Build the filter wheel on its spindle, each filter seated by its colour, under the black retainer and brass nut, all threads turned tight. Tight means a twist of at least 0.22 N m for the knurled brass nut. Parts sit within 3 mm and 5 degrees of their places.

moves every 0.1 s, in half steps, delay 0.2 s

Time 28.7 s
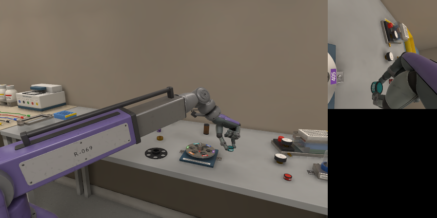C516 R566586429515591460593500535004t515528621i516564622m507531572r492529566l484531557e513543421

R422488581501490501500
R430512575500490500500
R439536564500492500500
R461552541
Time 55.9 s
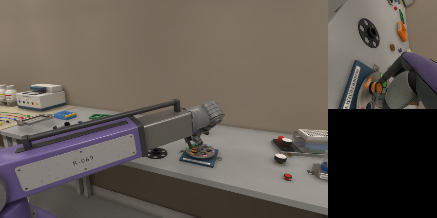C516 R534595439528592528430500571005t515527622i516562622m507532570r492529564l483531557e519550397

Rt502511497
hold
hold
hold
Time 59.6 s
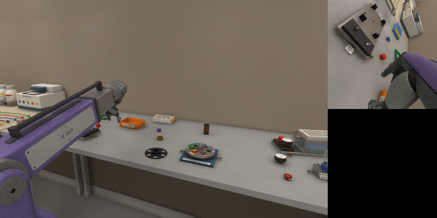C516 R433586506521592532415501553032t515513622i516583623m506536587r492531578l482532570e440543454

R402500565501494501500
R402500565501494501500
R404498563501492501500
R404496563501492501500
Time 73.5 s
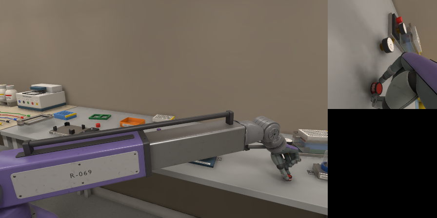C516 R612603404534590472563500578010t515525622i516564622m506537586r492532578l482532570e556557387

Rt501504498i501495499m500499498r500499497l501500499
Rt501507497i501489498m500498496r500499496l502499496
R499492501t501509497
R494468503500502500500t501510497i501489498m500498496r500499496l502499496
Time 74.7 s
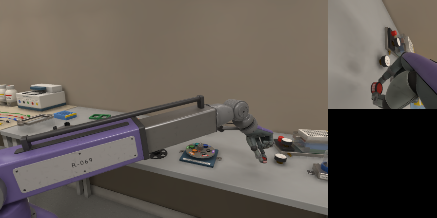C516 R590591414530590469571500570005t515528622i516563622m507532576r492529569l484530560e537547397

R396498552500516500500m500500497r500500496l500501499
R396498552500516500500
R394498550500516503500
R397500550500516503500m500500498r500501498l501500500
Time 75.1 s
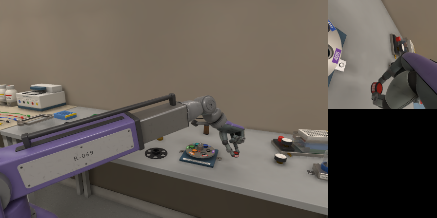C516 R569591425527590466579499561005t515528622i516563622m507532572r492528566l483531557e516548408

R404504546499514501500
R425512536500510500500
R448516523
R473512511
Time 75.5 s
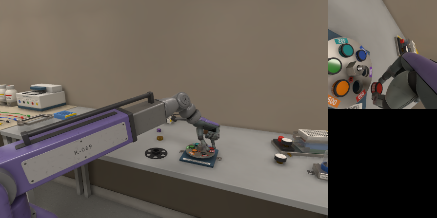C516 R548592435523590462585500552005t515528622i516563622m507532570r493529564l483531557e498548419

hold
R500500500
R500500500
hold
hold
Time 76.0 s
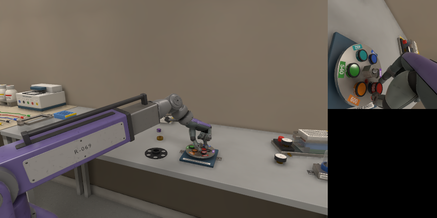C516 R544594437522590463586500551005t515528622i516563622m507532570r493529564l483531556e492550422

hold
R500500500
R500504503
R500508503
R500510500
R500510497
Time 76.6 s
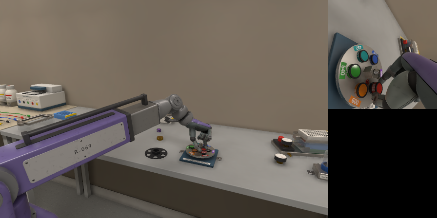C516 R543595438522590463586500551005t515528622i516563622m507532570r493529564l483531556e492551422

R500506497
R499502499
hold
hold
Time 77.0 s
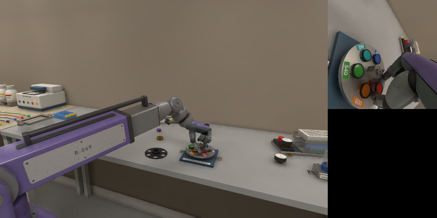C516 R544596437522590463586500551005t515528622i516563622m507532570r493529564l483531556e492552422

hold
Rt502507498i501493498
R501498499500498500500t500501500i500499500r500500499
Rt500499500i500501500r500499500
Rr499500500
R499500499t500499500i500501500r500501500
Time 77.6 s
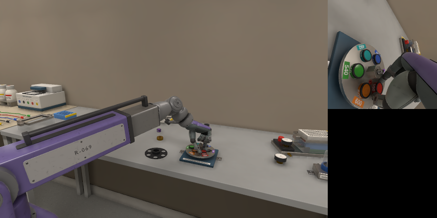C516 R544596437522590463586500552006t515528622i516565623m507532570r493529564l483531556e492552422

Rt500499500r500501500
Rt500495500i500504500
R499494501t501489500i500510500m500502505r499500503l500500502
R494472505500498500500t501485500i500513500m500501506r499501506l499500508
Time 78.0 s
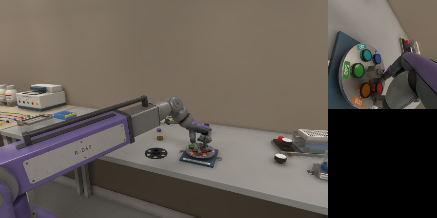C516 R544596437523590463585500552007t514527622i516566623m507532570r493529565l483531557e492552422

R489448515500494500500t501487500i500513500m500502512r499501506l499500506
R471446543500484500500t500494500i499508500m500501506l499501509
R454458571500476500500r500501503
R443478589501472501500m500501503r500501503
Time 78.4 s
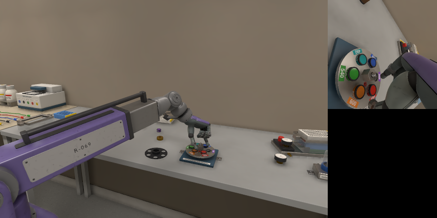C516 R542590440524590463584500554030t515512622i516580623m507533579r492530571l482531563e491548423

R442490593501468501500i500501500r500501503
R439498593501466501500m500501503r499501503l501501502
R439500593503464500500m500501503l500501502
R439500593503464500500m500501503l500501502
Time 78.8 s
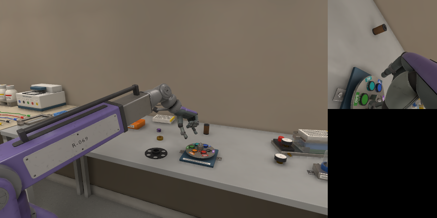C516 R531586458530590469571501571031t515512622i515582623m507535582r492531575l482531568e483543432

R440500595501464501500m499501503r500500501l500501502
R440500595501462501500
R440500595501462501500r500499501
R440500592501462501500
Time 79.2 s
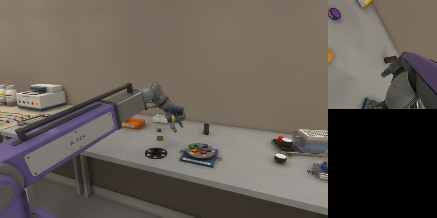C516 R519586478537590478551500586032t515512622i515583623m506536586r491532577l481532570e476543442

R440500595501464501500
R442500593501464501500
R442504593501466501500
R446520584501470501500
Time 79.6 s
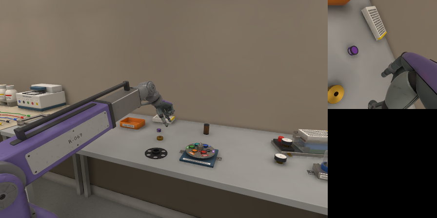C516 R507586498541590488527501596032t515512622i515583623m506536586r491531578l481533570e470543453

R455538573503474503500
R471550545503480503500
R488550519501486501500
R497532503
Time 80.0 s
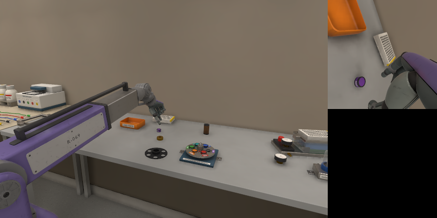C516 R496591515542591496507501600032t515512622i515583623m506536586r491531578l481533570e466546465

hold
R501500499
hold
hold
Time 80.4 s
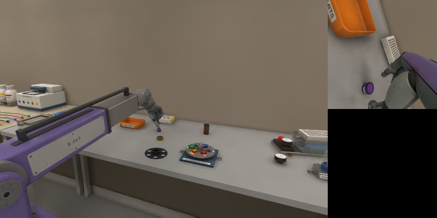C516 R495597516542591498503501600032t515512622i515583623m506536586r491531578l481533570e466552467

R500498497
hold
R502498496
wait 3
R499510499t500503500i500499500
R497522497t500507500i500495500
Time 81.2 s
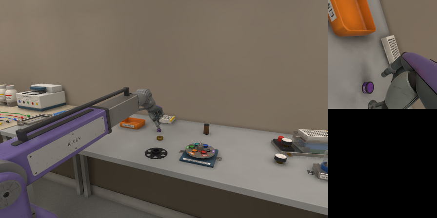C516 R496597516541591498503501600032t515512622i515583623m506536586r491531578l481533570e466552467

R497528497t500510500i500492500
R499524499t500510500i500490500
R499514499i499491500
Ri500490500
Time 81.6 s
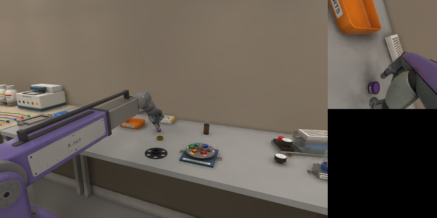C516 R495602516542591498503501600022t515519622i515577623m506536586r491531578l481533570e466555466

R500498497t500503500i500490499
Rt500505500i501493499
Rt500508500i501495499
Rt500505500i500501500
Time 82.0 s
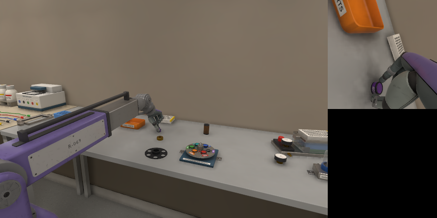C516 R495603516542591498503501600011t515525622i515565623m506536586r491531578l481533570e466557466

Rt500503498i500496499r500500499l501500500
Rt501506497i501490498m501499496r500499496l501499497
Rt501509496i502486497m501498496l502499496
R500494497i502489498m501498496r500499496
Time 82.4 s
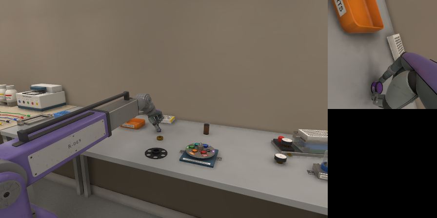C516 R495603516541591498503501600008t515528622i515565622m506536586r491531578l482533570e466557466

R506470492t501511497m500498496r500499496l502500496
R515446481m500498496r500499496l501500496
R533442453500504500500m500499496r500499496
R552452429500508500500t502510497m500499496r500499496l501499496
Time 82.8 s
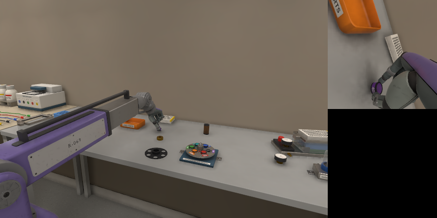C516 R496599515542591498503500600006t515527621i516563622m507534581r491530574l483532565e466555466

R564466412500510500500m500499496r500499496l501500496
R568476411500510500500m500499496r500499496
R569480410500510500500m500499496r500499496l500500497
R568482408500512500500m500500496r500500496
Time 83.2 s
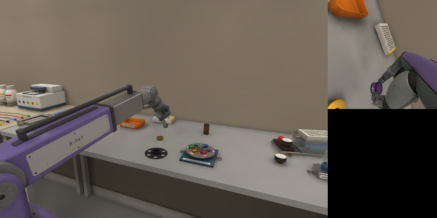C516 R506591501541591496508500600005t515527621i516563622m507532576r492529570l484531560e473547456

R568484408500512500500
R568484408499512499500m500500497r500500497
R568482408499512499500
R567482410499512499500
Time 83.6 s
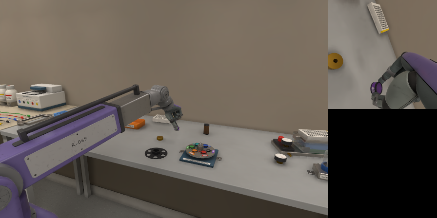C516 R521588483541591494516500599005t516527621i516563622m507532572r492528566l483531557e482545440

R568482408500512500500
R567484410500512500500
R567486410499512499500
R568492411499510499500
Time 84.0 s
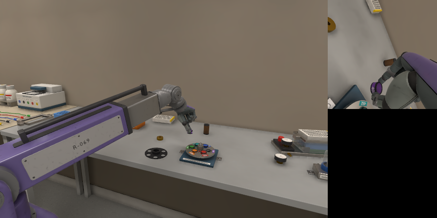C516 R534584464540591490524500597005t516527621i516563622m507532570r492528565l483531557e492542426

R562514419499510499500
R550538433500508500500
R530550459500506500500
R512550481499504499500
